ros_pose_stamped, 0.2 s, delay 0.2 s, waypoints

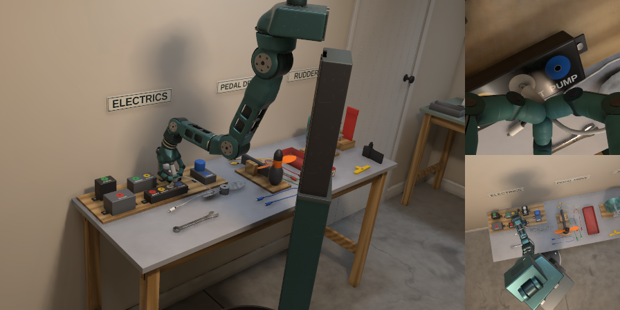R 427 -160 873, -26 1 -96, -96 2 26, 1, tips 0 -6 133, 9 5 137, -9 5 137. Base. Camera -62 1485 1773, 14 -90 -41, -98 -20 9
pose: {position: {x: 0.4269, y: -0.1595, z: 0.8727}, orientation: {x: 0.692, y: -0.709, z: -0.095, w: 0.092}}
gripper: {position: 0.0013}
thumb: {thumb_x: 0.0000, thumb_y: -0.0059, thumb_z: 0.1334}
index: {index_x: 0.0089, index_y: 0.0051, index_z: 0.1371}
middle: {middle_x: -0.0092, middle_y: 0.0053, middle_z: 0.1371}
base: {forward: 0.0000, left: 0.0000, turn_left: 0.000}

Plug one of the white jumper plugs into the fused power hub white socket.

pose: {position: {x: 0.4351, y: -0.1599, z: 0.8707}, orientation: {x: 0.695, y: -0.712, z: -0.072, w: 0.071}}
gripper: {position: 0.0000}
thumb: {thumb_x: 0.0000, thumb_y: -0.0023, thumb_z: 0.1318}
index: {index_x: -0.0024, index_y: -0.0013, index_z: 0.1285}
middle: {middle_x: 0.0022, middle_y: -0.0011, middle_z: 0.1284}
base: {forward: -0.0003, left: 0.0000, turn_left: 0.000}
